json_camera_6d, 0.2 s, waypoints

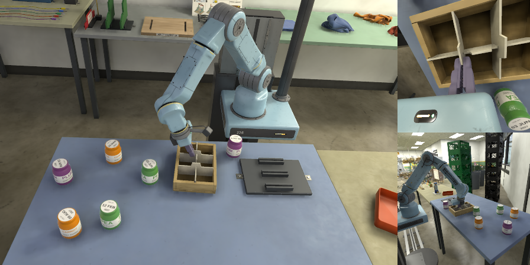R -25 70 1100, 35 74 58, -2 62 -78, 2. Camera 803, 7 -78 -63
{"arm": {"position": [-0.025, 0.070, 1.100], "rotation": [0.938, -0.256, -0.233, -0.024, 0.622, -0.783], "gripper": 0.002}}

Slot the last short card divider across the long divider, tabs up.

{"arm": {"position": [-0.025, 0.070, 1.100], "rotation": [0.938, -0.256, -0.232, -0.024, 0.622, -0.783], "gripper": 0.017}}
